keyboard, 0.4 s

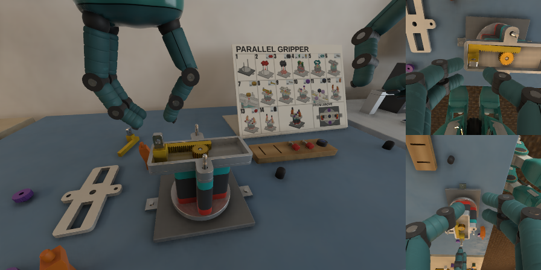R 210 27 178, -31 95 -5, 23 2 -97, 20, tips 0 -19 145, 12 18 147, -12 18 147. L -62 67 172, 0 100 0, 99 0 15, 23, tips 0 20 146, 12 -19 147, -12 -19 147. Base. Head -9 30. Camera 250, 0 51 86, 100 0 0

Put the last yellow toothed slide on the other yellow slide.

L> a13 r9 s4 q6 l1 x1
